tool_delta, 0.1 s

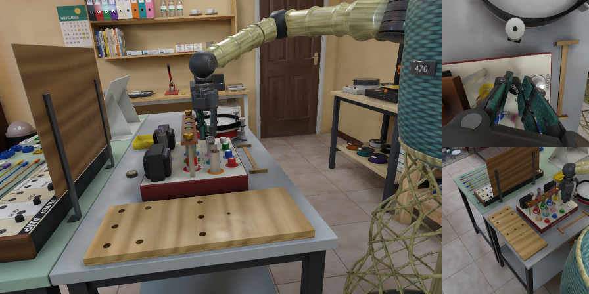R -60 268 919, 1 100 0, 96 -1 -28, 21. Base. Camera 361, -2 33 94, 100 6 0

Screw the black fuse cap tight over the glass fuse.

R500500500500500551495 B500500500
